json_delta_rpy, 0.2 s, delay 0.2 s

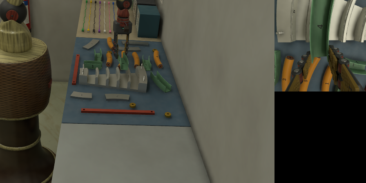R 556 133 123, 1 -6 -100, -94 -34 1, 38. Base. Camera 641 -1599 935, 1 86 -51, 99 4 10

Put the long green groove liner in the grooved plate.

{"arm": {"position": {"x": -5.0, "y": 8.1, "z": -18.7}, "rotation": {"roll": -0.4, "pitch": 0.2, "yaw": 0.8}, "grip": 0.21}}
